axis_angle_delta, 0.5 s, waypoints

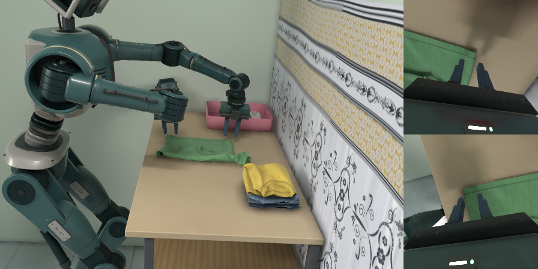R 351 201 44, 9 37 -93, 100 -8 6, 30. L 583 187 47, -6 9 -99, 100 -4 -6, 30. Base. Camera 340 -1358 646, 8 93 -37, 100 -6 6

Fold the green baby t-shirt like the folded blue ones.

right position: -0.3 0.8 -2.8
left position: -0.1 0.3 -3.0
